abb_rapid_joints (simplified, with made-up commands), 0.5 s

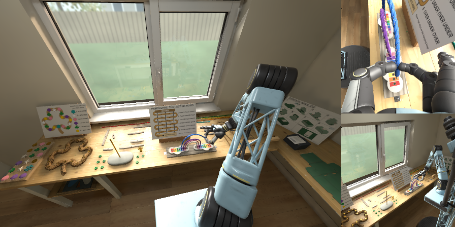R joints 40 42 -1 113 46 57 -63, 559 -215 117, 16 64 -75, 97 -25 0, 2, tips 0 -16 159, 30 107 170, 0 10 161, -30 107 170. Torso joints 505. Base. Camera 23 188 906, 75 -14 -65, -19 -98 0
MoveAbsJ [40.0,42.4,-1.0,112.8,45.7,56.5,-63.1], v10, fine, tool0;
g_MoveTo 2.4;
Set_thumb [0.0,-15.9,158.5];
Set_index [30.3,106.9,170.3];
Set_middle [0.0,9.8,160.5];
Set_ring [-30.3,106.9,170.2];
Set_torso [505.4];
Set_base [0.0,0.0,0.0];

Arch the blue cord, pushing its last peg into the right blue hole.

MoveAbsJ [51.4,54.7,4.7,110.2,55.5,76.8,-74.2], v100, fine, tool0;
g_MoveTo 0.0;
Set_thumb [0.0,1.3,147.5];
Set_index [30.3,94.5,176.6];
Set_middle [0.0,-16.2,142.5];
Set_ring [-30.3,99.5,174.3];
Set_torso [503.8];
Set_base [-0.1,0.0,0.0];
